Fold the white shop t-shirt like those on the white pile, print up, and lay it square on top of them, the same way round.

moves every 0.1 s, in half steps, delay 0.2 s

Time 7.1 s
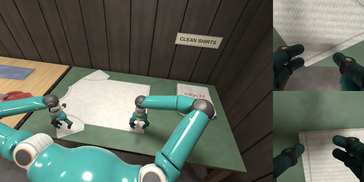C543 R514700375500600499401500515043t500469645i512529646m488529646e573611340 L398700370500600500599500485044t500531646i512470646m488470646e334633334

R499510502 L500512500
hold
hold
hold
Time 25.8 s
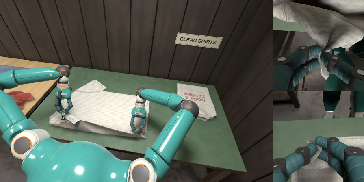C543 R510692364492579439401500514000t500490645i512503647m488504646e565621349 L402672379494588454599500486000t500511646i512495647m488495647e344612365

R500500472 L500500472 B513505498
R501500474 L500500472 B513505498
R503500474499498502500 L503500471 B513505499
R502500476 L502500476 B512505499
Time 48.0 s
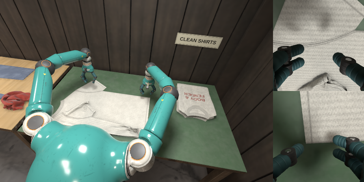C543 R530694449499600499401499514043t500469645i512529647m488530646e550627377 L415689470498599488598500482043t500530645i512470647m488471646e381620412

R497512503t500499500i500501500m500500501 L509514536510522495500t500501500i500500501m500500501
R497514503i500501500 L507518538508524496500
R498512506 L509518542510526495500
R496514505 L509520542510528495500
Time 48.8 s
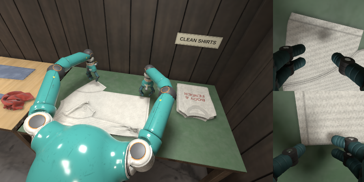C543 R529699450500600500401500514039t500471645i512528646m488528647e548629378 L419696486502600501586499449040t500529645i512472647m488472647e390629416

R497510503 L507512529508518496500
R499508502 L508508522507514498500
L502506513504508498500
hold
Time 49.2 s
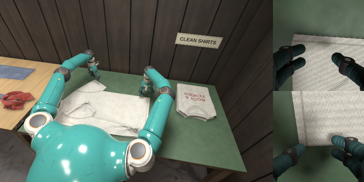C543 R529702451500600500401500514039t500471645i512528646m488528647e547632379 L421699493505600506577500436040t500529645i512472647m488472647e398636418

R500500500 L499500502500500500500
hold
hold
R500504500 L500506500
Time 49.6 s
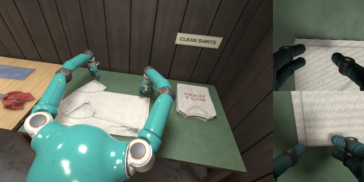C543 R529702451500600500401500514039t500471645i512528646m488528647e547632379 L420700494506600507576500435040t500529645i512472647m488472647e398636418

R500508500 L499512502
R500512500 L500518503499500502500
R500514500 L499520504
R500516500 L499522504
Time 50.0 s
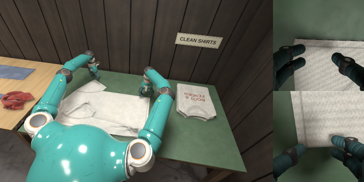C543 R529703451500600500401500514039t500471645i512528646m488528647e547632379 L420701494505600507576500435040t500529645i512472647m488472647e399637418

R500516500 L499522504
R500514500 L497520503497500500500
R500510500 L499514502
hold
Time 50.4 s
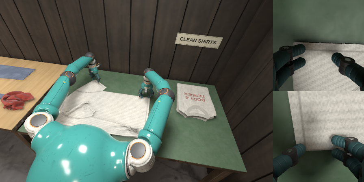C543 R529707451500600500401500514039t500471645i512528646m488528647e547634380 L420706495505600506576500435040t500529645i512472647m488472647e406644418

L500502500
R500500500501500498500
hold
hold
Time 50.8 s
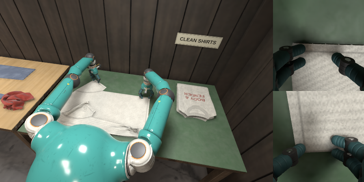C543 R529707451500600500401500514039t500471645i512528646m488528647e547635380 L420708495505600505576500435040t500529645i512472647m488472647e408646418

hold
R500502500 L500502500
R500506500 L500504500
R500508500 L500506500
R500506500 L500508500
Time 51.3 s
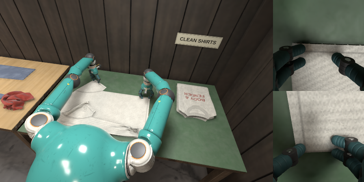C543 R529708451501600500401500514039t500471645i512528646m488528647e547635379 L420708495505600505576500435040t500529645i512472647m488472647e408646418

R500506500 L500508500
R500508500 L500506500
R500508500t500500501 L500506500
Ri500501501 L502508501
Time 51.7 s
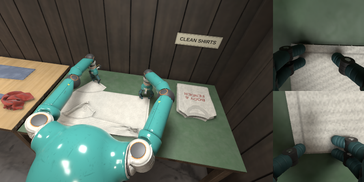C543 R529709451500600501401500514039t500471645i512527646m488528647e547635380 L420709495505600505576500435040t500529645i512472647m488472647e409647418

L502508501
Rm500500499 L502506501
hold
hold
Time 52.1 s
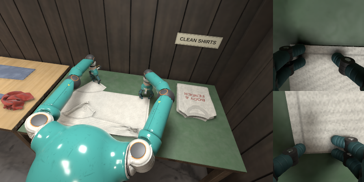C543 R529709451500600501401500514039t500471646i512527646m488528647e547635380 L420711495505600505576500435040t500529645i512472647m488472647e409648418

Li500500499
Rm500500501
hold
Lm500500499
Ri500502501
L500504500
L500506500
Rm500501500 Lt500498500i500502500m500501500
Lt500494499i500505499m500504500
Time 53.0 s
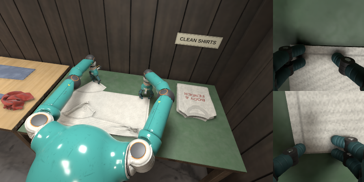C543 R529709451501600501401500514039t500471646i512527646m488527647e547635380 L420711495505600505576500435040t500529645i512472646m488472646e409648418

L502506501t500490498i500508499m500508499
Lt500491498
Rt500500499 L500506500t500495499m500505500
L500506500t500499500
Lt500501501
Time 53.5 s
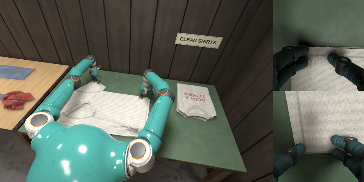C543 R529709451501600501401500514039t500471646i512527646m488528647e547635380 L420711495504600505576500435024t500520643i512479645m488479645e409648418

Ri500503501 Lt500502501i500499500m500499501
L500508500t500502501i500499501
hold
Rt500500501 Lt500502501i500499501m500498502
hold
Rm500501499
hold
Rt500504500i500497501m500496500 Lt500498500i500501500m500500501
R497508500t500505500i500496500 Lt500488496i500508497m500508498
R494508500t500505500i500495500 L500508500t500477490i500517494m500516495
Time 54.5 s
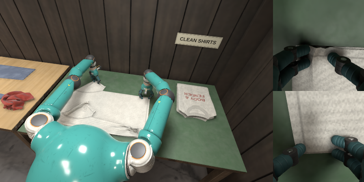C543 R529709451500600501401500514039t500472646i512527647m488528646e547635380 L420711495504600506576500435025t500522645i512479646m488480645e409648418

Rt500505500i500495500m500496500 Lt500471485i500523491m500522491
R494508500t500505500i500495500m500495500 L502504501t500477488i500519493m500519493
R494508500t500505500i500495500 L502502501t500484493i500515495m500514495
R494508500t500505500i500496500m500495500 Lm500514495
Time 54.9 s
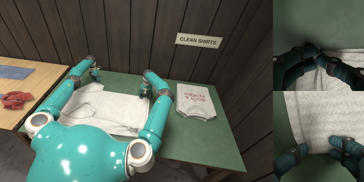C543 R528709451500600501401500514029t500477645i512523646m488523646e547635380 L420712495504600505576500435000t500505638i512492642m488492642e409649418

R494508500t500505500i500496500m500495500 L500506500t500483491i500515494m500516494
R494508500t500504500i500496500m500495500 Lt500482490i500516493m500517493
R494510500t500504500i500496500m500495500 Li500517492
R494510500t500504500i500496500m500495500 Lt500481489m500517492
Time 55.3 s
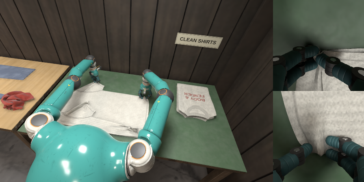C543 R527709451501600501401500514018t500483645i512518646m488518646e546635380 L420712495505600505576500435000t500505640i512493643m488492643e409649418

R494508500t500504500m500495500 Li500517492m500518492
R494508500t500504501i500497501m500495500
R494510500t500504501i500497501m500495500 Li500518491
R494508500t500504501i500497501m500495500 Lt500480488
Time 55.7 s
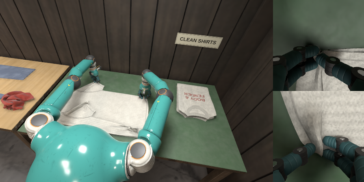C543 R526709452501600501401501514008t500488645i512514646m488512647e546636380 L420712495505600505576500435000t500505641i512493644m488493644e409649418

Rt500505500i500496500m500495500 Lm500518491
R497510500t500505500i500495500m500495500 L502508501
Rt500501500i500495500m500494500
Ri500495500m500493499
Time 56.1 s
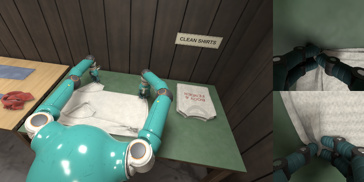C543 R525709452501600501401501514001t500492646i512510647m488508648e545636381 L420711495505600505576500435000t500505641i512493644m488493644e409649418

R500510500i500494500m500492499
R500508500i500494499
Ri500493499m500497498
Rt500503499i500498499m500495498
Rt500515493i500490495m500487494
Rt500526486i500481490m500478489
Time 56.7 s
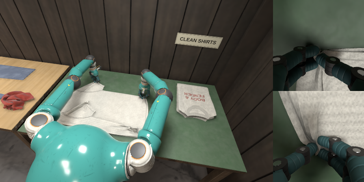C543 R525708452501600501401500514000t500490646i512506647m488505648e545635381 L420711495505600505576500435000t500505641i512493644m488493644e409649418

Rt500533478i500475485m500472483
hold
Rt500531479
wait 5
R501504498 L499500502502500501500e463476503
R500502497500500500500 L497492497503500500500e429456503
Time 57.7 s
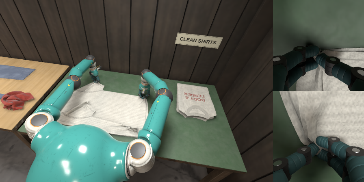C543 R525709452501600501401501514000t500492645i512504646m488504647e545636381 L420711495505600505576500435000t500505641i512493644m488493644e409649418

R500498497502500501500 L495488493504500498500e431458502
R501494496503500500500 L496476492507500498500i500518491e437458497
R501488493504500501500 L498468487508500499500m500519491
R499484492506500500500 L496462483511500499500
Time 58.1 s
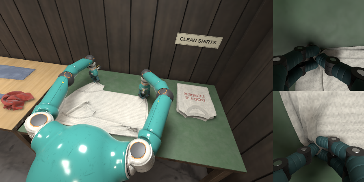C543 R525708451500600502401500514000t500492645i512504646m488504647e547634380 L420710494505600508576501435000t500505641i512493644m488493644e395640418

R498484490507500498500 L492462478511500499500
R498484487508500499500 L492460472511500499500t500479487
R499482486511500499500 L493458468513500498500
R498480480513500498500 L494454461515500497500
